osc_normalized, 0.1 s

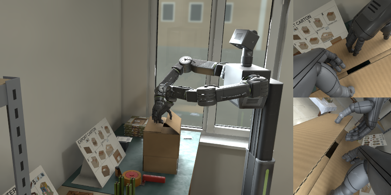R 541 -136 1080, 1 1 -100, 28 96 1, 81, tips 13 -11 103, 18 88 105, 4 90 105, -10 90 102, -24 88 86. L 516 -34 1114, -35 -15 -93, -93 14 33, 42, tips 13 -9 103, 18 -63 105, 3 -63 105, -11 -64 102, -23 -66 92. Base. Camera 803 1620 1714, -10 -96 -26, -100 9 2

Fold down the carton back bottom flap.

[0.000, 0.000, 0.000, 0.000, 0.000, 0.000, -1.00, 0.000, 0.000, 0.000, 0.000, 0.000, 0.000, 0.002, -0.007, 0.000, 0.000, 0.000, 0.000, 0.000, 0.000, 0.000, 0.014, -0.007, -0.024, 0.023, -0.050, -0.038, 0.33, 0.000, 0.000, 0.000, 0.000, 0.000, 0.000, 0.000, 0.000, 0.000, 0.000, 0.000, 0.000, 0.000, 0.000, 0.000, 0.000, 0.000, 0.000]
